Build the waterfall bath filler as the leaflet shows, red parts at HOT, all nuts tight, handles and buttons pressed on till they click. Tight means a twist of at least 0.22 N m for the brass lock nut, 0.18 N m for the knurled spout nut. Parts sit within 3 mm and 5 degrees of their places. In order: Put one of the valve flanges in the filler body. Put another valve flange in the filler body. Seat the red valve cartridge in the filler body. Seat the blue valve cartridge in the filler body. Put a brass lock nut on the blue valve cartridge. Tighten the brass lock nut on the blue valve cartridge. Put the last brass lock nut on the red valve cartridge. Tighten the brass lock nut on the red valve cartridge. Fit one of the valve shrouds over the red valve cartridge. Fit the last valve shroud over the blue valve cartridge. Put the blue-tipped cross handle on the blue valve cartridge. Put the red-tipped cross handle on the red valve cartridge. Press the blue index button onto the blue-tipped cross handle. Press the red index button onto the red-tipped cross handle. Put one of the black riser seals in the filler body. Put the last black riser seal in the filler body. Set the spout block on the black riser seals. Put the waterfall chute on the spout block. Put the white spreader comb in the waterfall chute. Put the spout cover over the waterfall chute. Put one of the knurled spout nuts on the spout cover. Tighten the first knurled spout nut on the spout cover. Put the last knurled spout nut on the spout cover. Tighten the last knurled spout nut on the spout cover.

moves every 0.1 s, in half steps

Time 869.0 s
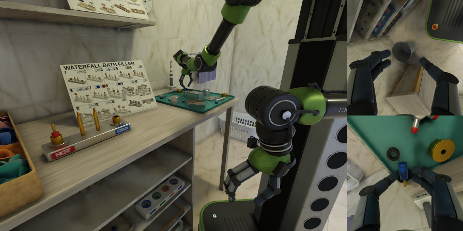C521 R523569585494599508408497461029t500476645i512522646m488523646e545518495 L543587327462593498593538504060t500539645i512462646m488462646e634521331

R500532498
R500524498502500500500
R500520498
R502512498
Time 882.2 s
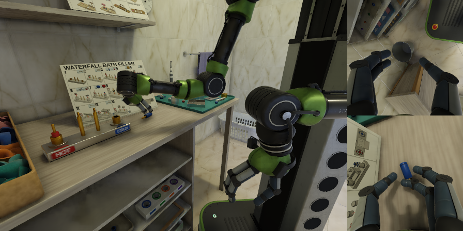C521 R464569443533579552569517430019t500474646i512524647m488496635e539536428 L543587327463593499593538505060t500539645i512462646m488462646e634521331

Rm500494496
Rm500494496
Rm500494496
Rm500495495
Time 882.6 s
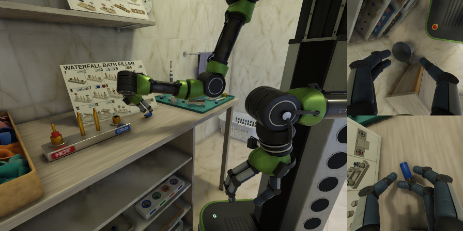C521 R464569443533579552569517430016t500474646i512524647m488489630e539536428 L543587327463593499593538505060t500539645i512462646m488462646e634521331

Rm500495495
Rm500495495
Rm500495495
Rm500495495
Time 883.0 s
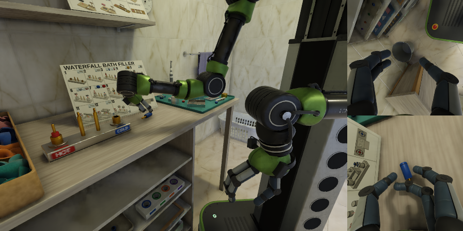C521 R464569443533579552569517430013t500474646i512524647m488484624e539536428 L543587327463593499593538505060t500539645i512462646m488462646e634521331

Rm500495495
Rm500496495
hold
Rm500499497
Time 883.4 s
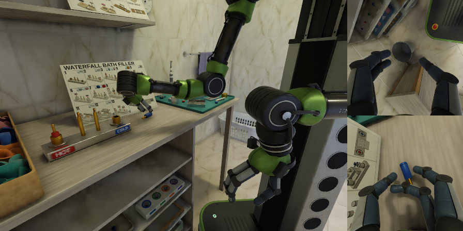C521 R464569443533579552569517430010t500474646i512524647m488478617e539536428 L543587327463593499593538505060t500539645i512462646m488462646e634521331

Rm500499497
Rm500501499
Rm500499497
hold
Rm500499497
Rm500499497
hold
Rm500500498
Rm500500498
Rm500500498
Rm500500498
Rm500500498
Rm500500498
Rm500500498
Rm500500498
Rm500500498
R502504502m500500498
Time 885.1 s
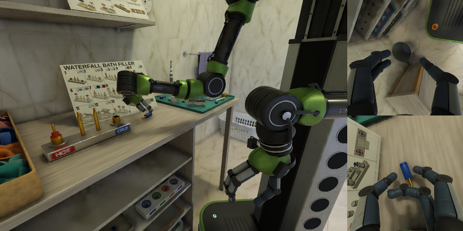C521 R464569443533579552569517430009t500474646i512524647m488477607e539536428 L543587327463593499593538505060t500539645i512462646m488462646e634521331

R504512504m500500498
R504520504m500500498
R504524502m500500498
R502526502m500500498
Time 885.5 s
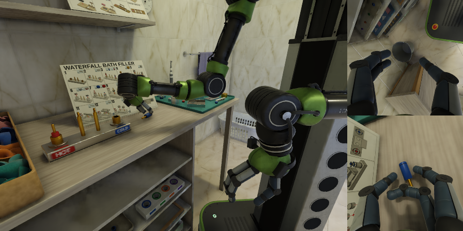C521 R464572443533579552569517430009t500474646i512524647m488477605e540536428 L543587327463593499593538505060t500539645i512462646m488462646e634521331

R502526500m500500498
R500524500m500500498
R500518500m500500498
Rm500500498
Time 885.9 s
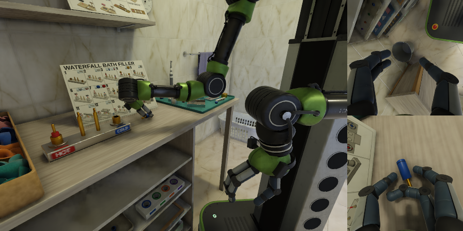C521 R464576443533579552569517430009t500474646i512524647m488477603e540536428 L543587327463593499593538505060t500539645i512462646m488462646e634521331

R502506500m500500498
Rm500500498
hold
Rm500501498
Ri500501501
Ri500502501m500501498
Rm500500498
Rt500504501
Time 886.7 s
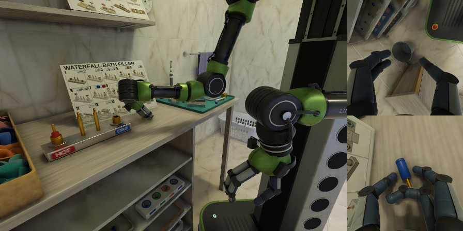C521 R464577443533579552569517430010t500474646i512524646m488478598e540536428 L543587326462593499593538505060t500539645i512462646m488462646e634521331

Rt500503501i500497501
hold
Rt500504501
Rt500505500
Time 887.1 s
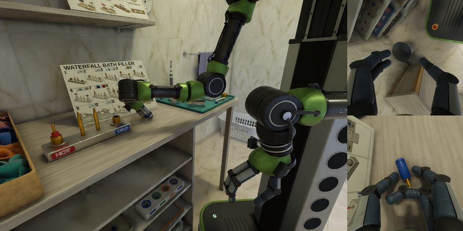C521 R464577443533579552569517430005t500478647i512522647m488478598e540536428 L543587326462593499593538505060t500539645i512462646m488462646e634521331

hold
Rt500505500
Rt500505500
hold
hold
Rt500504499
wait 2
Rt500508498i500497501
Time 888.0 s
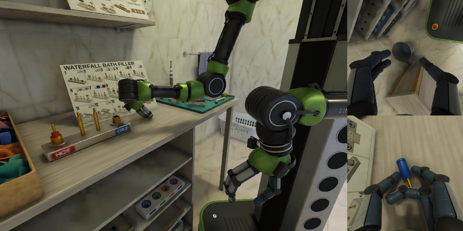C521 R464576443533579552569518430001t500481647i512521647m488478598e540536428 L543587327462593499593538505060t500539645i512462646m488462646e634521331

Ri500497500
Ri500496500
Ri500495499
Ri500495499
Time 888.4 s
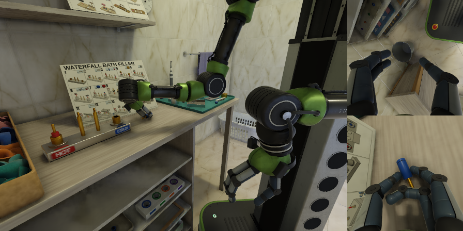C521 R464576443533579552569518430000t500484647i512518648m488478598e540536428 L543587327462593499593538505060t500539645i512462646m488462646e634521331

hold
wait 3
Rt500508498i500495499
hold
hold
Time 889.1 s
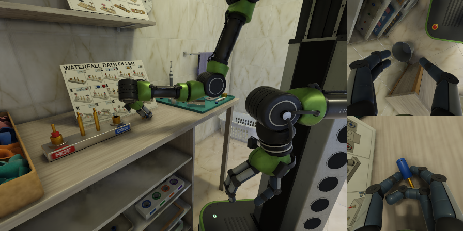C521 R464576443533579552569518430000t500485647i512518648m488478598e540536428 L543587327462593499593538505060t500539645i512462646m488462646e634521331

Rt500505499i500494499
hold
Rt500505498i500494498
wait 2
Rt500505499
Rt500504499
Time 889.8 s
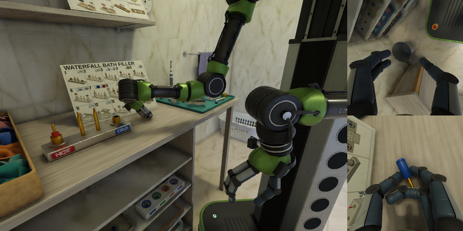C521 R464576443533579552569518430000t500485647i512517648m488478598e540536428 L543587327462593499593538505060t500539645i512462646m488462646e634521331

hold
hold
Rt500508498i500494499
Ri500494498
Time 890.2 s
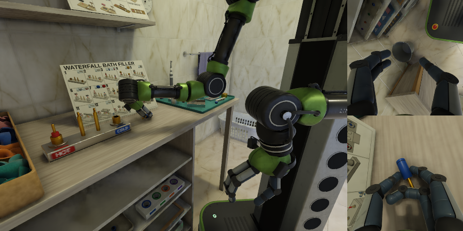C521 R464576443533579552569518430000t500485647i512517648m488478598e540536428 L543587327462593499593538505060t500539645i512462646m488462646e634521331

Rt500506498
Rt500506498i500493498
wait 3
Rt500505499
hold
hold
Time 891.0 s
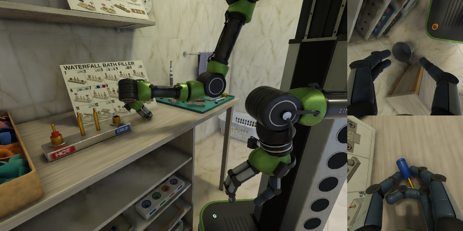C521 R464576443533579552569518430000t500485647i512517648m488478598e540536428 L543587326462593499593538505060t500539645i512462646m488462646e634521331

hold
R502500502t500505498
R504496502498500500500t500504499
R504492502496500502500
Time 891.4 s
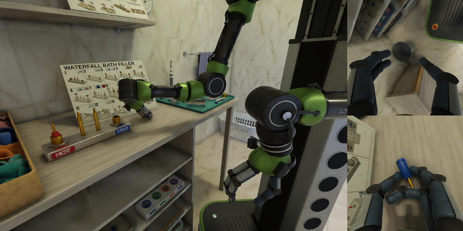C521 R464576443533579552569518430000t500485647i512517648m488478598e540536428 L543587327462593499593538505060t500539645i512462646m488462646e634521331

R504486502490502505500
R502482502485502509500
R502478502479500512500
R504478502473500516500
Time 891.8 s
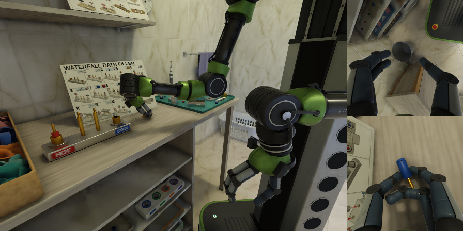C521 R464574443530584546568515428000t500485647i512517648m488478598e542537430 L543587327463593499593538505060t500539645i512462646m488462646e634521331

R504478504469500518500
R504478506464500521500
R504476504460500523500
R506476506458500525500
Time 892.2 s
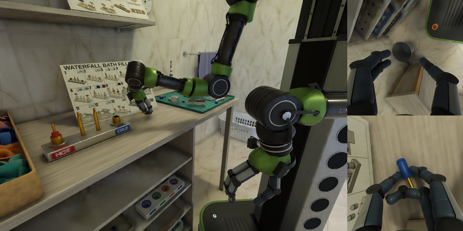C521 R464571444520593529567508426000t500485647i512517648m488478598e546538433 L543587327463593499593538505060t500539645i512462646m488462646e634521331

R506480504462500523500
R504484504468500520500
R504488504473500516500
R504488504475500514500
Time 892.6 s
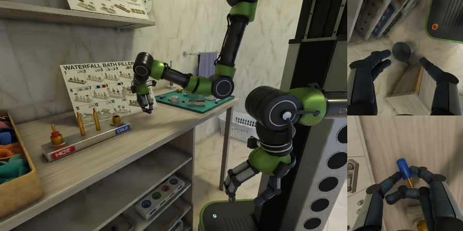C521 R464568444510599510567501425000t500485647i512517648m488478598e552540436 L543587327462593499593538505060t500539645i512462646m488462646e634521331

R504490504475500514500
R504490504475500514500
R504492504475500516500
R504492502475500516500
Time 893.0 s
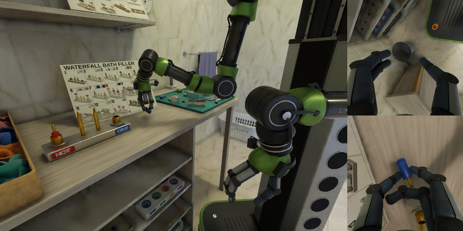C521 R464567444502600496567496426000t500485647i512517648m488478598e556540438 L543587327462593499593538505060t500539645i512462646m488462646e634521331

R504492504475500516500
R504494504475500516500
R504496504473500514500
R504496504473500514500
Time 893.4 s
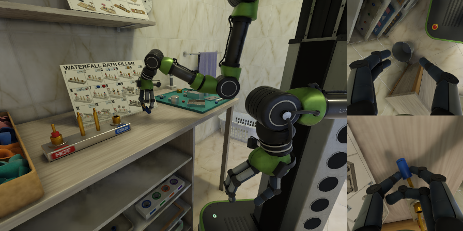C521 R464566444494598481567490427000t500485647i512517648m488478598e560541439 L543587327462593499593538505060t500539645i512462646m488462646e634521331

R504496504475500514500
R506498504475500516500
R504496504475500516500
R504498504475500516500
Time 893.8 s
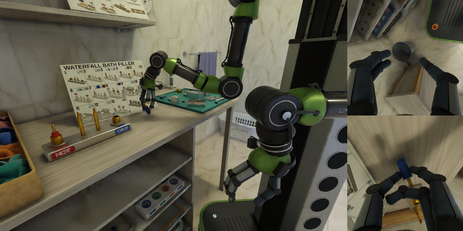C521 R465566445486593467568485429000t500485647i512517648m488478598e564541439 L543587327462593499593538505060t500539645i512462646m488462646e634521331

R504500504469500518500
R504502504462500521500
R506504506460500523500
R506504506460500525500
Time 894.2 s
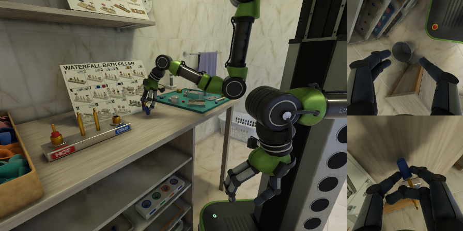C521 R465566445477584450570479432000t500485647i512517648m488478598e569542439 L543587327462593499593538505060t500539645i512462646m488462646e634521331

R506506506464500523500
R504506504466502522500
R504508504471502516500
R502510504477500514500
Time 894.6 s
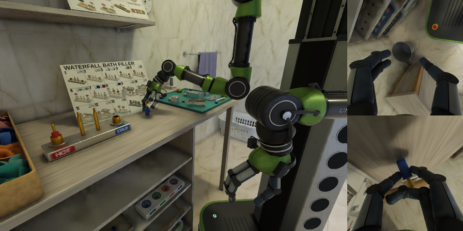C521 R465567446468569435573474437000t500485647i512517648m488478598e573542437 L543587327462593499593538505060t500539645i512462646m488462646e634521331

R502512502483500511500
R502512502487500507500
hold
R502504500
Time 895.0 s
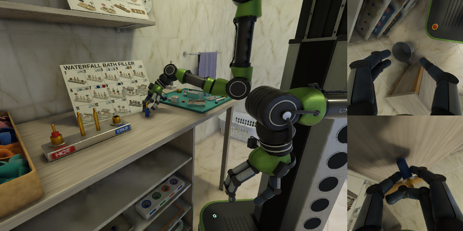C521 R465568446465562430574472439000t500485647i512517648m488478598e574541436 L543587327462593499593538505060t500539645i512462646m488462646e634521331

hold
hold
R500500500
R500504500498500496500
R500506500497500492500
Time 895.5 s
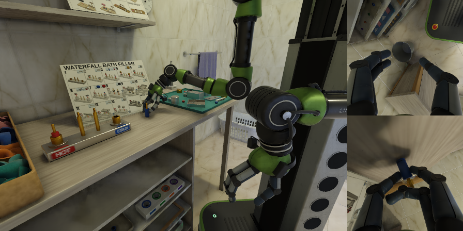C521 R465569446466562429574471439000t500485647i512517648m488478598e574541436 L543587327462593499593538505060t500539645i512462646m488462646e634521331

R500510500497500492500
R500510500
R500508500
hold
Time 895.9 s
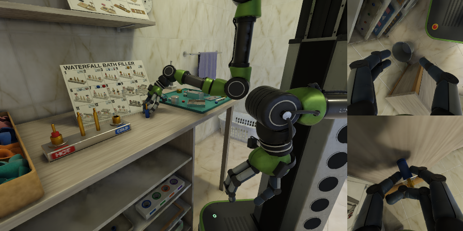C521 R465570446468562428573468439000t500485647i512517648m488478598e572541437 L543587327462593499593538505060t500539645i512462646m488462646e634521331

R500498500
hold
hold
hold
hold
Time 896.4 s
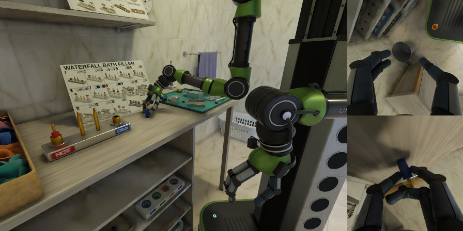C521 R465570446468562428573468439000t500485647i512517648m488478598e572542437 L543587327462593498593538505060t500539645i512462646m488462646e634521331

R502500498
Rt500497499i500504500
Ri500503500
Rt500497499i500503499
Rt500497499i500504500
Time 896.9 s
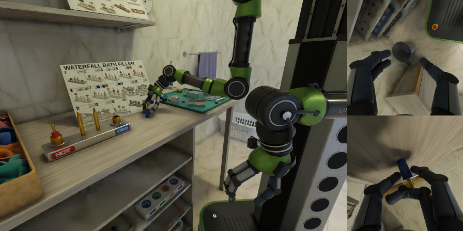C521 R465570446468562428573468439000t500482646i512520648m488478598e572542437 L543587327462593499593538505060t500539645i512462646m488462646e634521331

Rt500496499i500503499
Rt500496499i500503499
Rt500495500i500502499
Rt500495500
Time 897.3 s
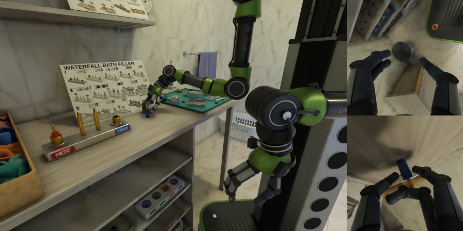C521 R465570446468562428573468439006t500477645i512523647m488478598e572542437 L543587327462593499593538505060t500539645i512462646m488462646e634521331

hold
Ri500501500
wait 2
R502496502
R502492502
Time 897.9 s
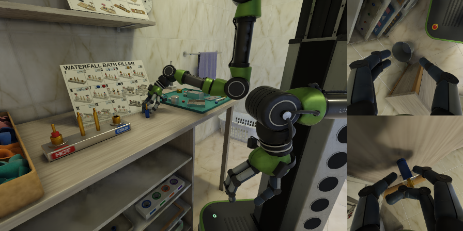C521 R465570446468562428573468439010t500474645i512524647m488478598e572542437 L543587327462593499593538505060t500539645i512462646m488462646e634521331

R504484506
R505476510
R507466515
R509456519
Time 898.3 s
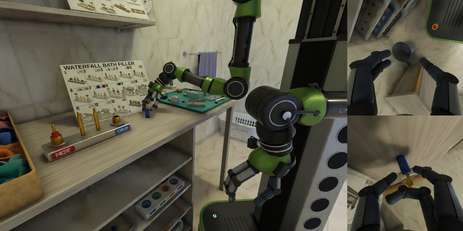C521 R466566448468562429573468439010t500474645i512524647m488478598e572542437 L543587327462593499593538505060t500539645i512462646m488462646e634521331

R512448521
R512444523
R512444523
R510448521
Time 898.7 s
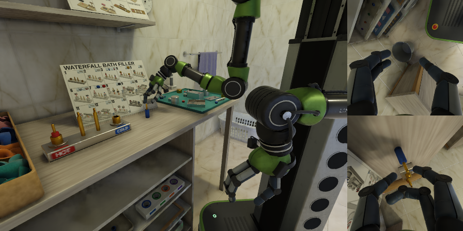C521 R468557451467562429573468439010t500474645i512524647m488478598e570542438 L543587327462593499593538505060t500539645i512462646m488462646e634521331

R509462515
hold
hold
hold
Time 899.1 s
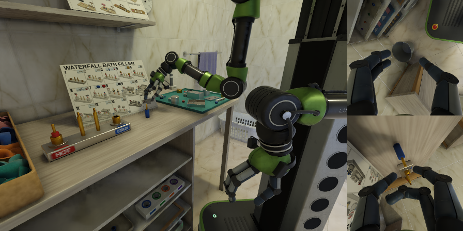C521 R468554453468562428573468439010t500474645i512524647m488478598e569542439 L543587327462593498593538505060t500539645i512462646m488462646e634521331

hold
R496498496515496493500t500502500i500499500m500510523
R495496488529492486500m500542548
R490492479550486478500t500501500m500536541
R488492471566482471500m500533525
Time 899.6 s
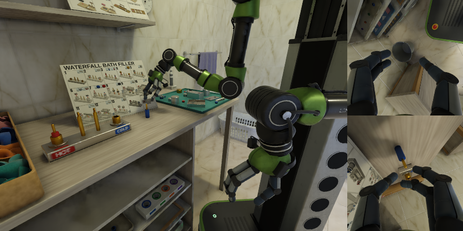C521 R468554452474572436573472438021t500476645i512524647m488505639e566541440 L543587327462593498593538505060t500539645i512462646m488462646e634521331

R484490467579480466500m500518508
R485490465583478466500
R486490467576480470500
R490494471564484475500
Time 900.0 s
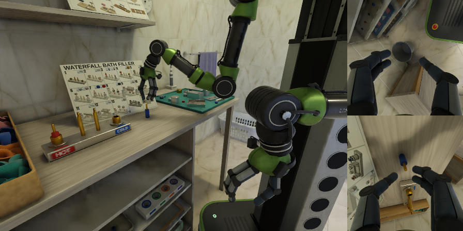C521 R466554447495596472577486438030t500476645i512523647m488522646e556541440 L543587327462593498593538505060t500539645i512462646m488462646e634521331

R494498477548488479500
R495500484533492486500
R497502492521496492500
R500504496
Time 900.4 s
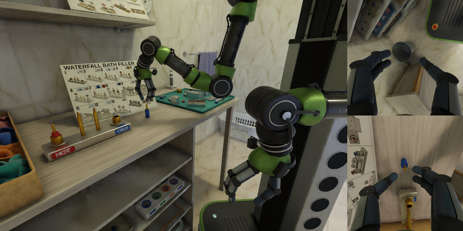C521 R465554445504600494579493440030t500476645i512523647m488523647e551540438 L543587327462593499593538505060t500539645i512462646m488462646e634521331

R502502500504498498500
hold
R502500500
hold
hold
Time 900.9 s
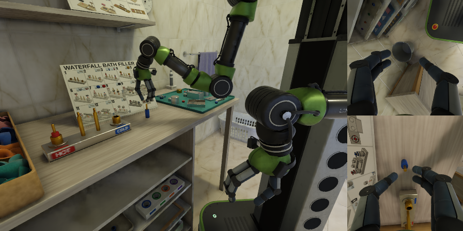C521 R465554445505600496580494440030t500476645i512523647m488523647e551540438 L543587327462593499593538505060t500539645i512462646m488462646e634521331

L502498500
R500500500 L502494500
Re506490500 L502490500e500490500
Re510484501 L500482500e500482500
R502500500e514476499 L500476500e500474500
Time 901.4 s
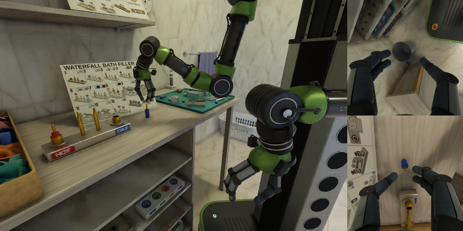C521 R465554445505600496580494440030t500476645i512523647m488523647e552539438 L543585327463593499593538505060t500539645i512462646m488462646e634520331

Re516472499 L500470500e500470500
Re518466499 L502464500e500464500
Re520462499 L502458500e500458500
Re520456499 L502454500e500452500
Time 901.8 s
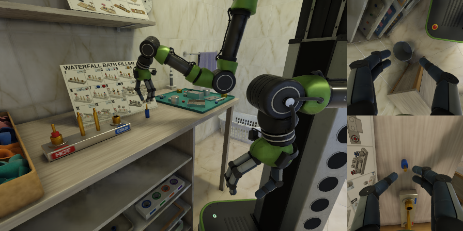C521 R465554445505600496580494440030t500476645i512523647m488523647e554534438 L543580327462593499593538505060t500539645i512462646m488462646e634515331

R502502498e522452500 L502450500e500448500
Re522448500 L502446500e500446500
Re520448499 L502444500e500444500
Re518446499 L500442500e500444500
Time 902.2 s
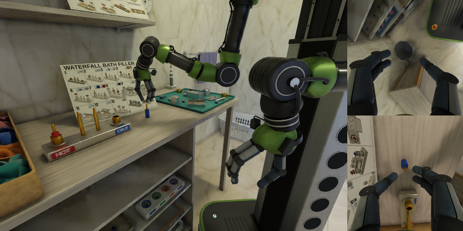C521 R465554445505600496580494440030t500476645i512523647m488523647e558526438 L543571327463593499593538505060t500539645i512462646m488462646e634506331

Re518446499 L500440500e500444500
Re516446499 L500440500e500444500
Re514446499 L502442500e500444500
R502498500e512446501 L502444500e500444500
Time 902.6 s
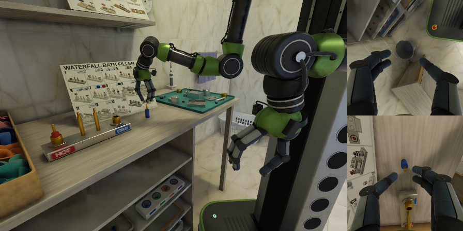C521 R465554445505600496580493440030t500476645i512523647m488523647e560517438 L543563327462593499593538505060t500539645i512462646m488462646e634497331

Re512446501 L502446500e500444502
Re510446501 L502448500e500444502
Re508448501 L502452500e500448502
Re506454500 L502456500e500454500
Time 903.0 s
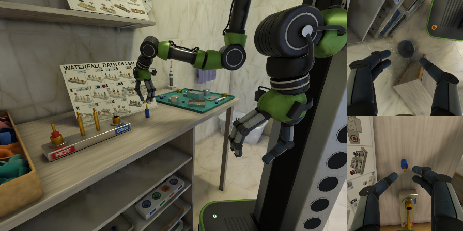C521 R465554445505600496580493440030t500476645i512523647m488523647e562508438 L543554327462593499593538505060t500539645i512462646m488462646e634489331

Re504460500 L500462500e500460500
Re504468500 L500468500e500468500
R500496500 L500474500e500474500
L502482500e500482500
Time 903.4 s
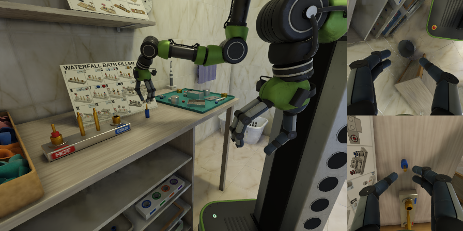C521 R465554445505600496580494440030t500476645i512523647m488523647e562503438 L543548327462593499593538505060t500539645i512462646m488462646e634483331

L502488500e500488500
R502498500
hold
hold
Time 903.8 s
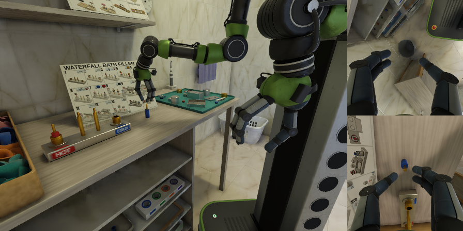C521 R465554445505600496580494440030t500476645i512523647m488523647e562501438 L543547327462593499593538505060t500539645i512462646m488462646e634481331

R502500500
R502512500
R502526502
R504546502
R502558502
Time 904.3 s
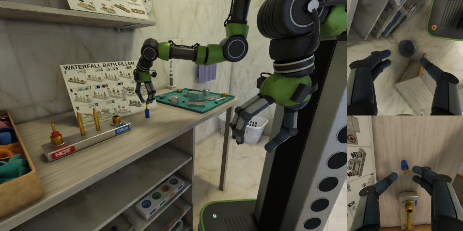C521 R465558445505600496580494440030t500476645i512523647m488523647e563501438 L543547327462593499593538505060t500539645i512462646m488462646e634481331

R502562500
R502554500
R502538500
R502524500
